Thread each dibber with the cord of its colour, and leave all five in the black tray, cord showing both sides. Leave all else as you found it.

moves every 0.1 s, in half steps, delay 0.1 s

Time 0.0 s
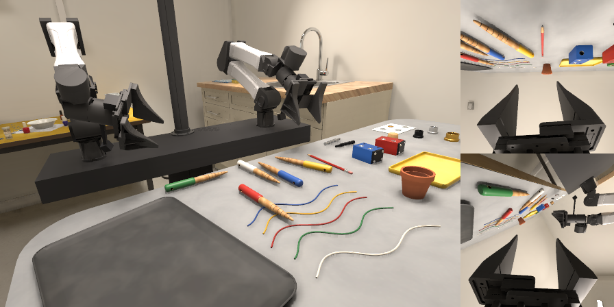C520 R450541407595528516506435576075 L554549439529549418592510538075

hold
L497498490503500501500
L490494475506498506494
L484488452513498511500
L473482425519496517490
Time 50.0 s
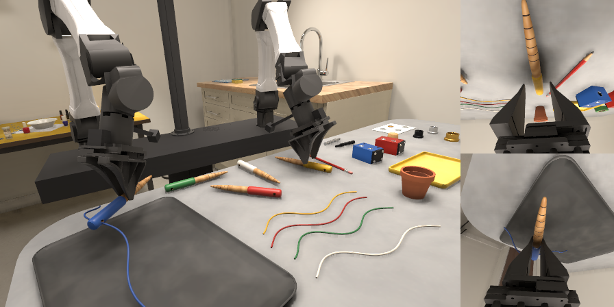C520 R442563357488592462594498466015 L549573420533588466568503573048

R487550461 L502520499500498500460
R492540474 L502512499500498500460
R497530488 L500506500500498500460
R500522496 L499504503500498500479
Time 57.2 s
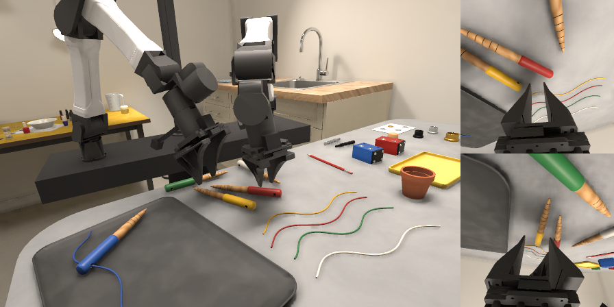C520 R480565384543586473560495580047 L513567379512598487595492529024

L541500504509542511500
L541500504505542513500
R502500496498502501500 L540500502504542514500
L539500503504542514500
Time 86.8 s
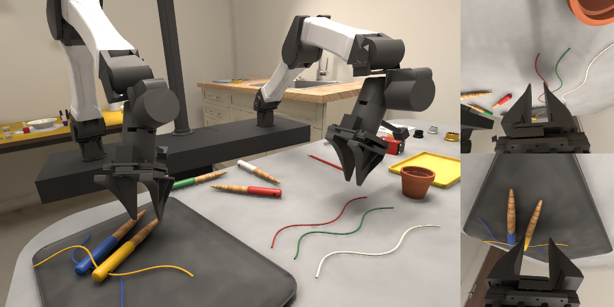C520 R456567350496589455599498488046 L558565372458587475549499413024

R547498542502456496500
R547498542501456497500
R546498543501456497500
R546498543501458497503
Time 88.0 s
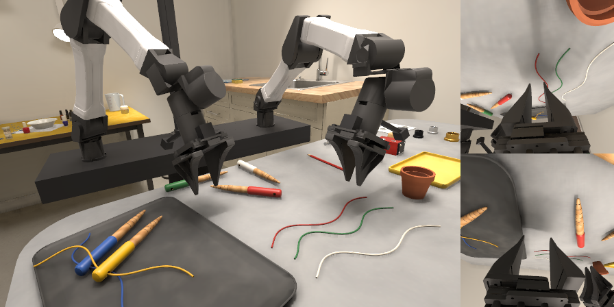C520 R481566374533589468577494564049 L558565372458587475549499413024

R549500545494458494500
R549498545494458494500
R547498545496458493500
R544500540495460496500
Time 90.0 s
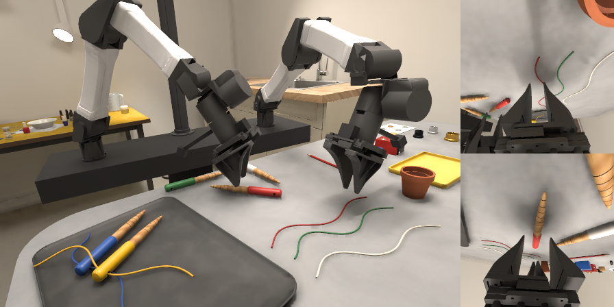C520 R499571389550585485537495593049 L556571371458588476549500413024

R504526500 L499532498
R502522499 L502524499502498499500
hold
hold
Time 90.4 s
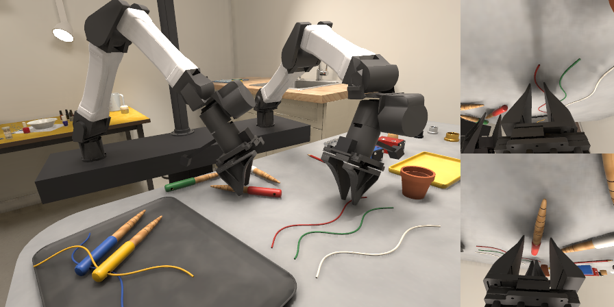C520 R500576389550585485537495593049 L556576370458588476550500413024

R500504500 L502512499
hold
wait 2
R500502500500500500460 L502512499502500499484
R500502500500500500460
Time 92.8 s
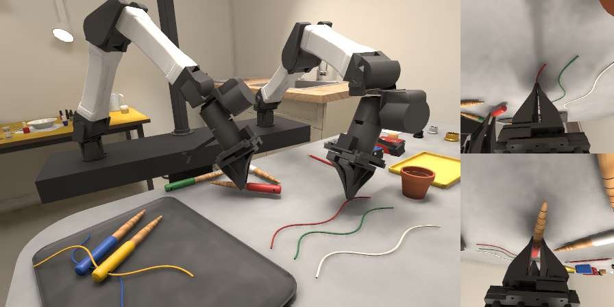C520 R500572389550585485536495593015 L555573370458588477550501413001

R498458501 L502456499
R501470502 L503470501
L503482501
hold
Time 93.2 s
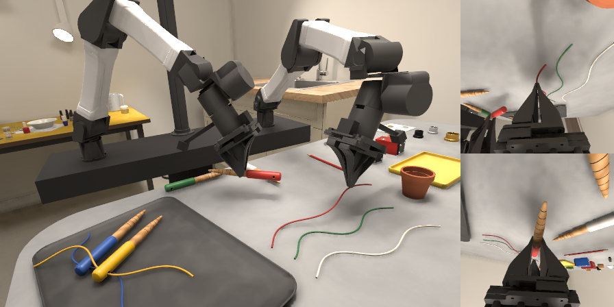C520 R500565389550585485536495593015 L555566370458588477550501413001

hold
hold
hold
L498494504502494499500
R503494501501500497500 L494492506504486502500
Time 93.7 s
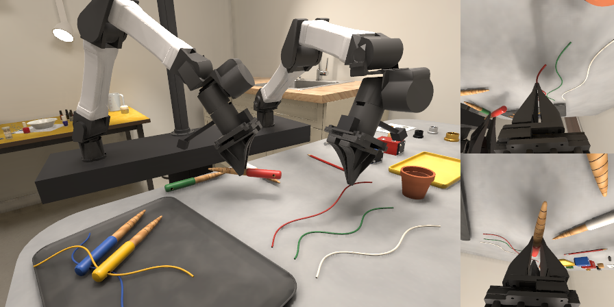C520 R500564389550585485536495593015 L555565370458588477550501413001

R512490509500502496500 L485488511507476505500
R528488521499506494500 L478486515511468507500
R552480535498512492500 L475484517512462509500
R575474549497516488500 L475482517512458509500
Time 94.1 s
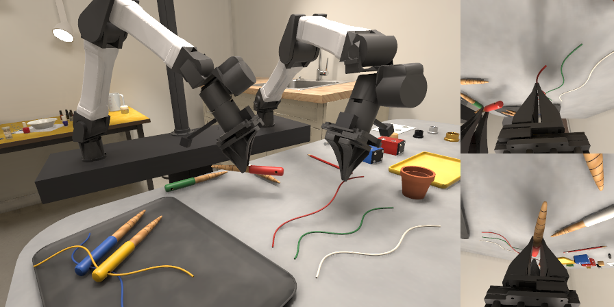C520 R503563391551584483538495592015 L552563372459588475563508423001

R586470557497518488500 L475482517512458509500
R588470560497520488500 L475482517512458509500
R586470561497520488500 L475482517512460509500
R581472560497518488500 L474482519512460509500
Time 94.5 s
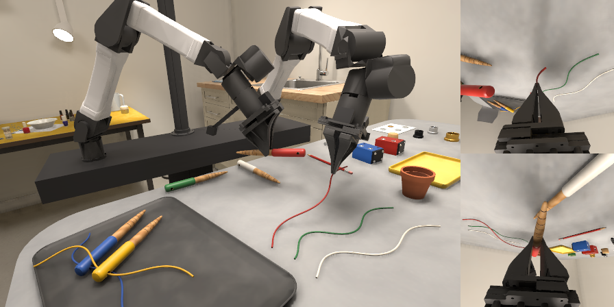C520 R519557401556579476548493587015 L547560376460587471580518443001

R565478548497516490500 L476482518514460508500
R546486531499512494500 L477484516513460506500
R523494517 L481486511510468506500
L486490508505478504500
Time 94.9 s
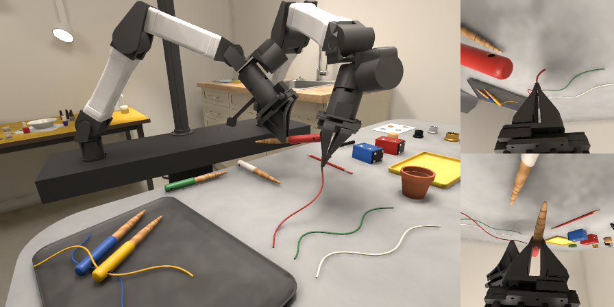C520 R530553410558576470555491583015 L543557379463588469590527466001

L493494504501488502500
L498496501500494500500
L500498500
hold
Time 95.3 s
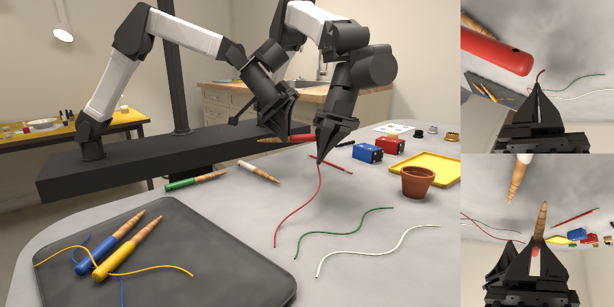C520 R531553410558575470555490583015 L541557380463587468592529473001

hold
R506506494504504495500
R513510490509508492500
R520516491518510487500
R525518490522512485500
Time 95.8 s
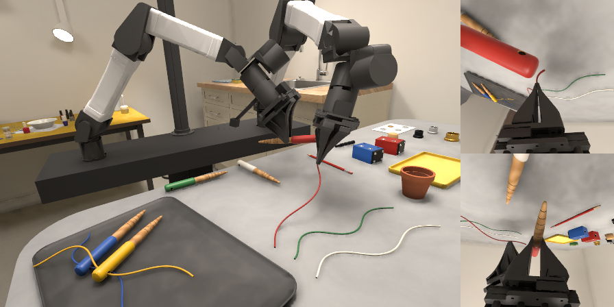C520 R532554409560575471557486581015 L541557380463587468592529473001

R526520490524514482500
R529520490524514482500
R525516490521512484500
R520514491516508488500
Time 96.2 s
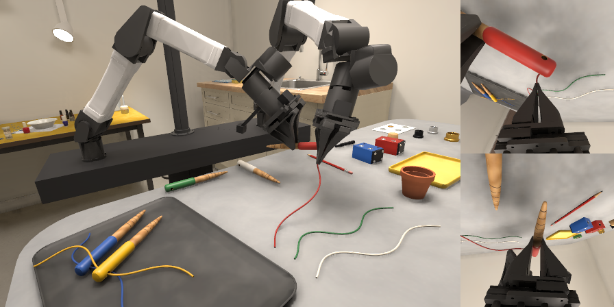C520 R536557407565572477561469573015 L541557380463587468592529473001

R509506492509504492500
R503500494
hold
hold
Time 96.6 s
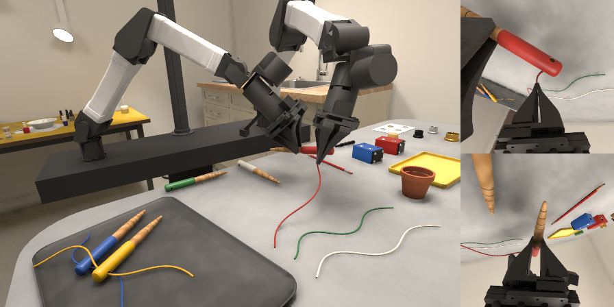C520 R537559406567571479561463570015 L541557380463587468592529473001

hold
hold
hold
R504500502
R504504502
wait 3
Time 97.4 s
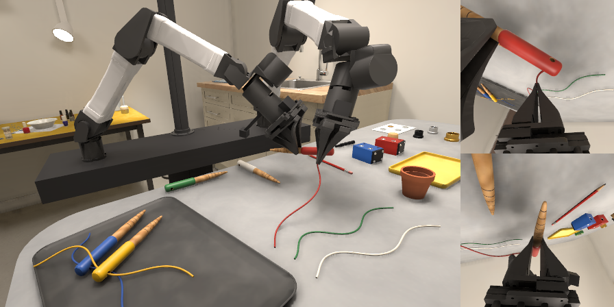C520 R537559406567571479561463570015 L541557380463587468592529473001

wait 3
R502500499
hold
R501496497
R502496496501500497500
R502496496
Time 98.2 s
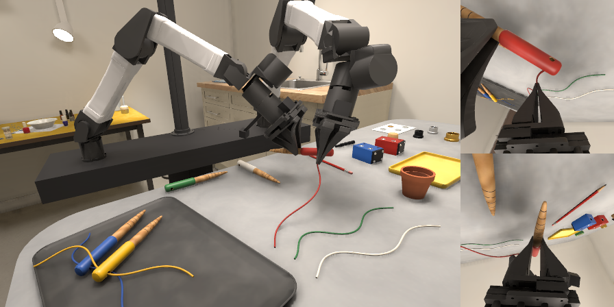C520 R537559405567571479561463570015 L541557380463587468592529473001

R501494497
R501494497
R501494497
R500494496
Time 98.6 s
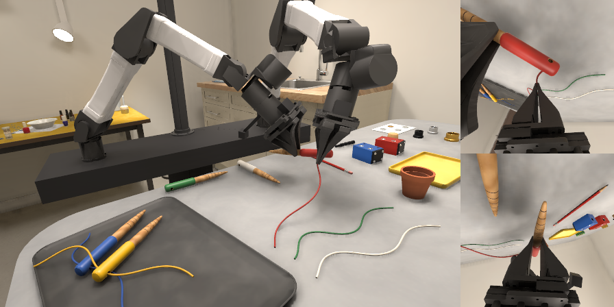C520 R537560405567571479562463569015 L541557380463587468592529473001

R494494494
R491498492
R488500486
R485500481
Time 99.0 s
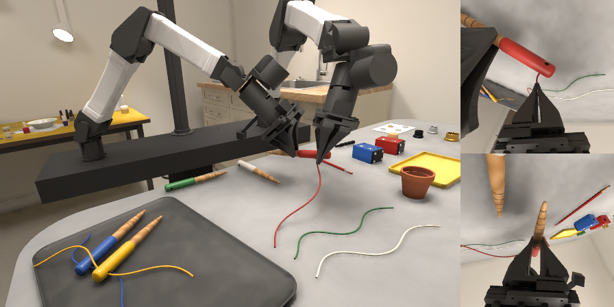C520 R535560403567571479562462569015 L541557380463587468592529473001

R483500478
R484498477
R488498475
R491498473
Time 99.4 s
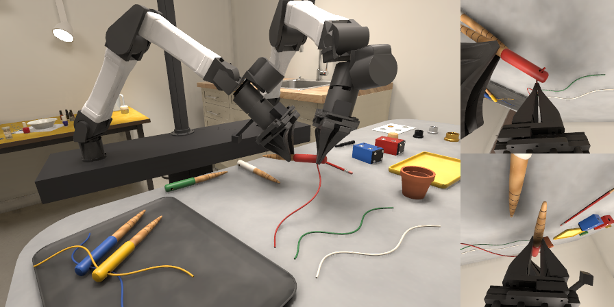C520 R531561399567571479562462569015 L541557380463587468592529473001

hold
hold
R500494496
hold
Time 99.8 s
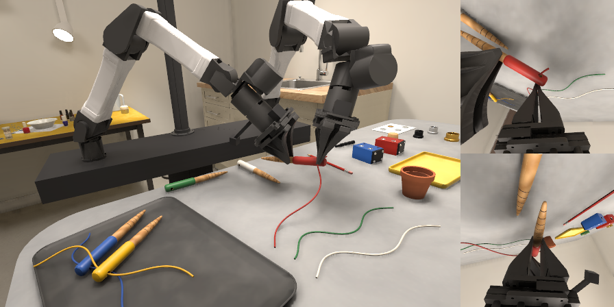C520 R530562397567571479561462569015 L541557380463587468592529473001

hold
hold
L502498499502498499508
hold
hold
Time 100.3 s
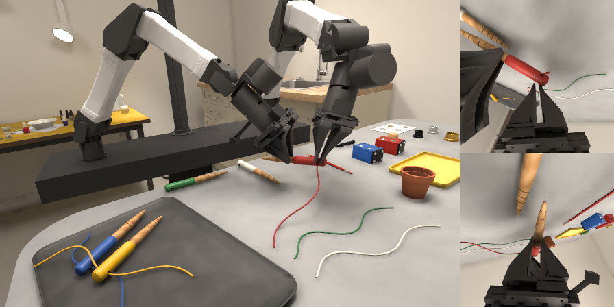C520 R530561397568571479561462569015 L541556380463587468592529474008

L503502501
L501498502
L498490501
L498482501500502500500
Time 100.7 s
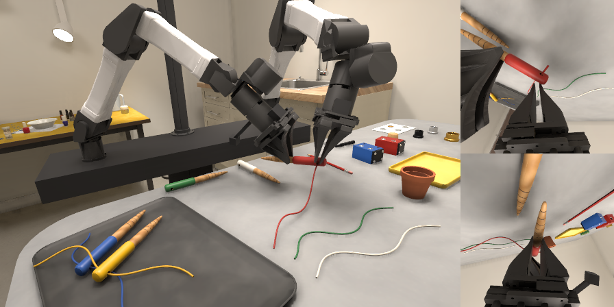C520 R530561397568571479561462569015 L541556380463587468592529473008

L497472502500504500500
L500472507499514503508
L509478516497524506500
L513488523496532509507
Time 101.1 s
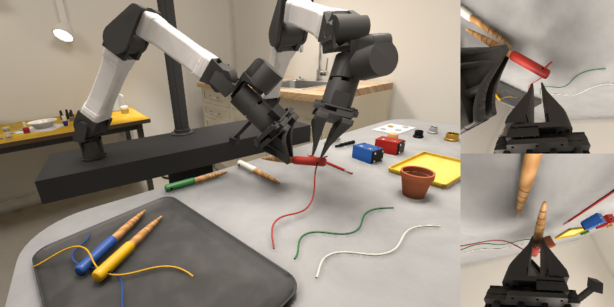C520 R530561397568571479561462569015 L541551381461587470590530469016

L519494528497536511500
L518496527499534510504
L516498521499528510500
L510498513500518507500
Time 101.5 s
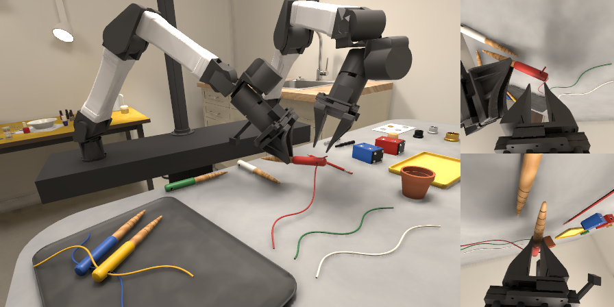C520 R530562397568571479561462569015 L544550385451584478580534450026

L504500507
L501500502498504501500
hold
hold
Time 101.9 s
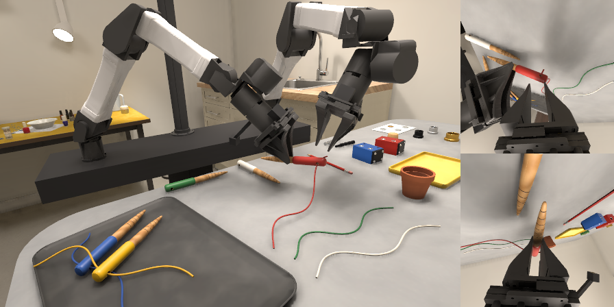C520 R530561397568571479561462569015 L545550387448583481576535445026

hold
L504508500
L510518501
L510528501
L508534502
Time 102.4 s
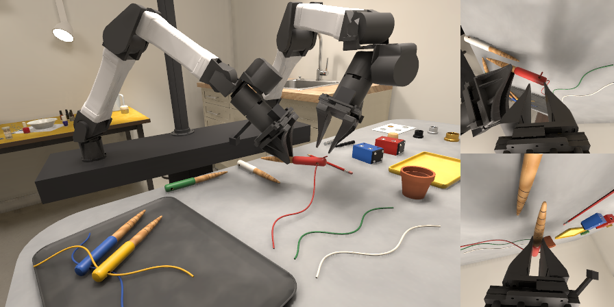C520 R530561397568571479561462569015 L547552387448583481576535445026

L502532503
L499526505
L498516504
hold
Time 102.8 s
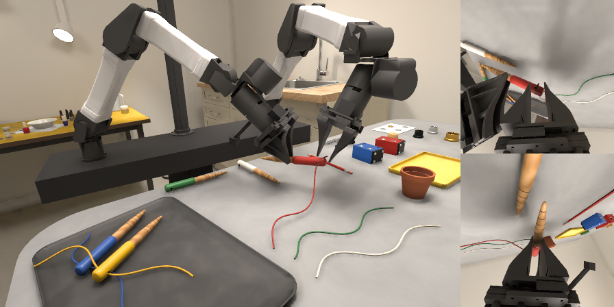C520 R530561397568571479561462569015 L547558388448583481576535446026

hold
L499498498498502501474
hold
hold
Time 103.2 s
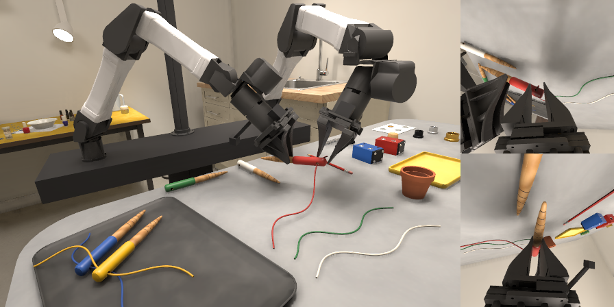C520 R530561397568571479561462569015 L547558388448583481576535445012

L501498497
hold
hold
hold
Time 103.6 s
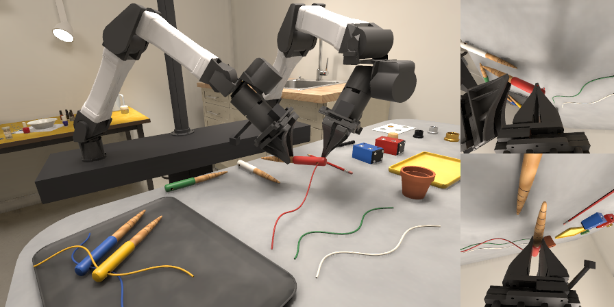C520 R530561397568571479561462569015 L547558388447583482576536445000

hold
hold
R497494495 L506496499
R491494489 L510492506
R485492481 L517486513
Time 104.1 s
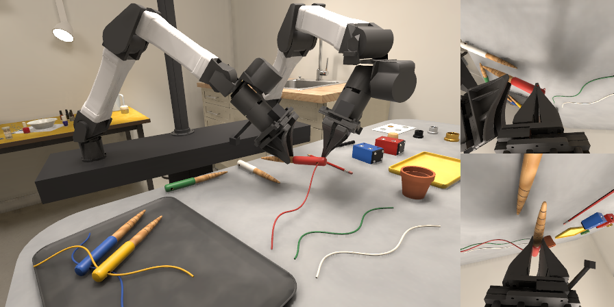C520 R530561396568570479561462569015 L547558388447583482576536445000

R479488475 L522480522
R476486470 L525478527
R475486468 L527476531
R475484468 L528474532500500500500
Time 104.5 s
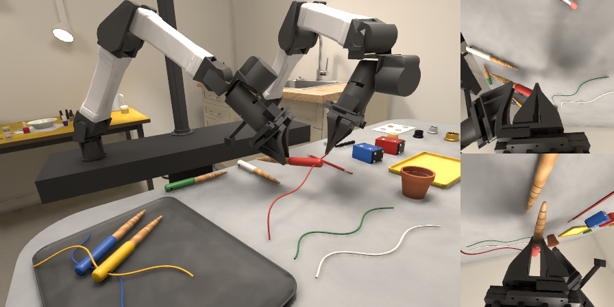C520 R526560392567571479562462569015 L551555392447583481576536445000

R476484470 L525474532
R482486476 L519480526
R487490482 L515486519
hold
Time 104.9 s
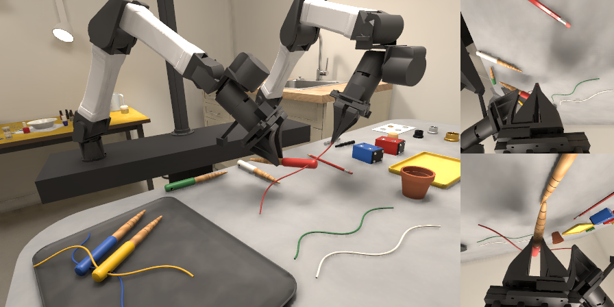C520 R522558387567571479561462569015 L555551397447583481576536445000

hold
hold
R500496500
L501498502
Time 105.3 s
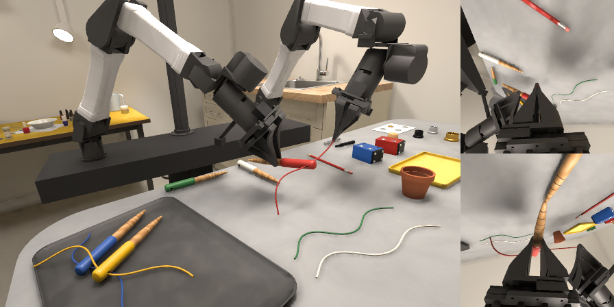C520 R521558386567571479562462569015 L556550398447583481576536445000

hold
hold
hold
hold
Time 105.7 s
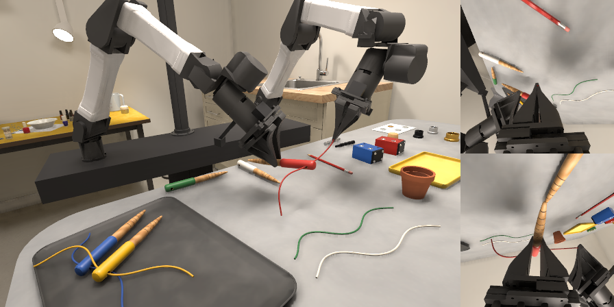C520 R521558386567571479562462569015 L556550398447583481576536445000

hold
hold
hold
L501498502499502498520
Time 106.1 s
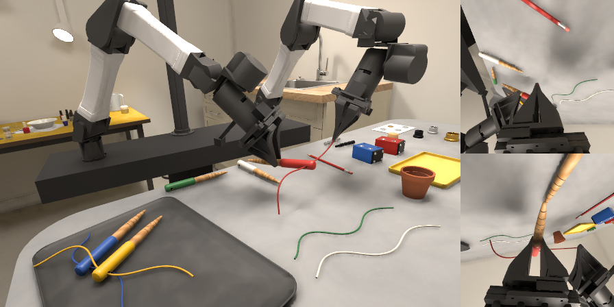C520 R521558386567571479562462569015 L556550398447583481576536445000

hold
hold
hold
hold
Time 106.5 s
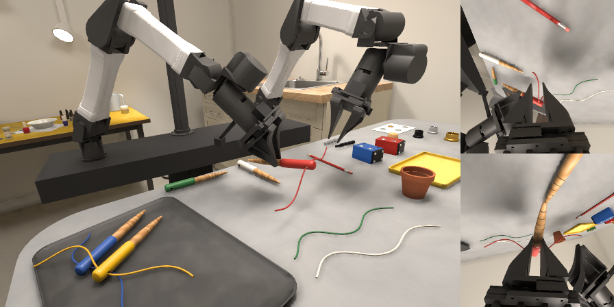C520 R521558386567571479562462569015 L556550399447583481576536445020

hold
hold
hold
hold
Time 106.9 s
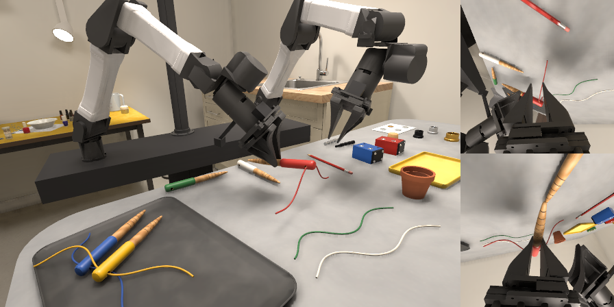C520 R521558386567571479562462569015 L556550399447583481576536445020

hold
hold
hold
hold
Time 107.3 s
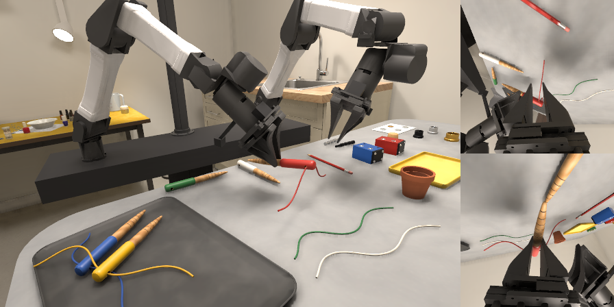C520 R521558386567571479562462569015 L556550399447583481576536445020

hold
hold
hold
hold
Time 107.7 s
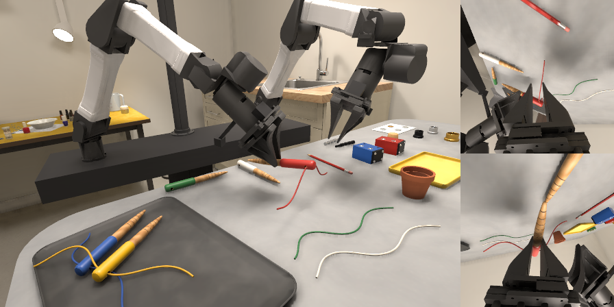C520 R521558386567571479562462569015 L556550399447583481576536445020

hold
hold
hold
hold
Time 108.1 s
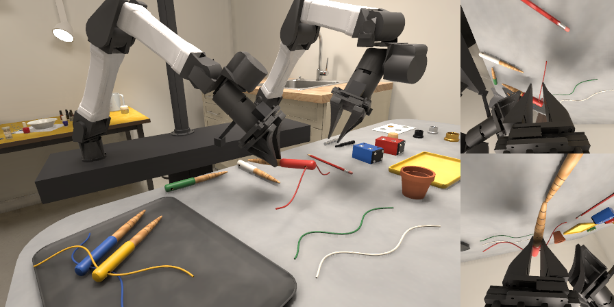C520 R521558386567571479562462569015 L556550399447583481576536445020

hold
hold
hold
hold
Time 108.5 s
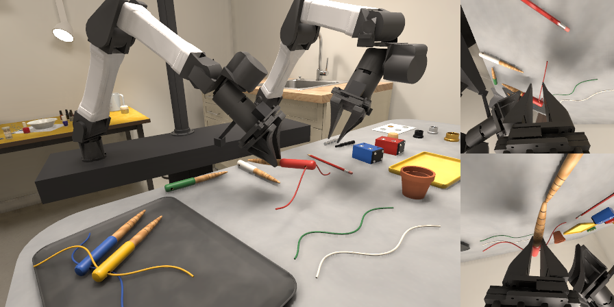C520 R521558386567571479562462569015 L556550399447583481576536445020

hold
R494484494500504500500
R484470488501510502500
R470452480501522506500
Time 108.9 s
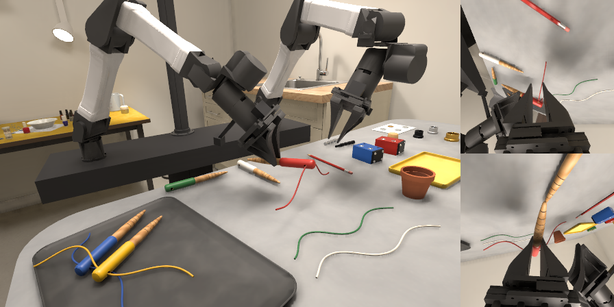C520 R520557385567571478563462568015 L556550399447583481576536445020

R459440473502532511500
R448444465504538514500
R440460460504540514500
R431480457504542514500
